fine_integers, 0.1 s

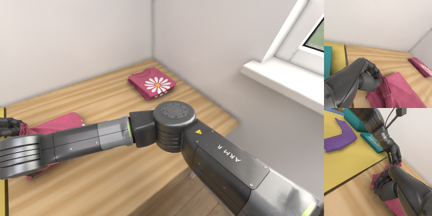R 378 330 24, -3 12 -99, 66 75 7, 0, tips 16 42 122, 20 56 124, 4 57 123, -13 55 122, -28 57 110. L 529 407 53, 19 -87 -46, -96 -26 9, 0, tips 16 -45 122, 21 -59 125, 4 -56 124, -12 -54 122, -28 -56 109. Base. Camera 163 -12 479, 67 -15 -73, -18 -98 3
37778,32979,2421,-10735,-28694,-1603,0,1583,4216,12171,2012,5636,12423,392,5734,12344,-1278,5549,12173,-2760,5673,10969,52872,40735,5272,17966,-13085,10035,0,1586,-4478,12190,2071,-5908,12479,420,-5597,12393,-1250,-5411,12184,-2790,-5635,10921,0,0,0

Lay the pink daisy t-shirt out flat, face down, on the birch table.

37916,32978,2475,-10747,-28678,-1265,0,1717,5297,11724,1988,4834,12112,398,5627,12297,-1274,5449,12121,-2746,5668,10966,52874,40754,5276,17965,-13085,10038,0,1735,-5656,11689,2027,-5012,12160,438,-5308,12262,-1251,-5404,12185,-2785,-5631,10923,15,-14,-4
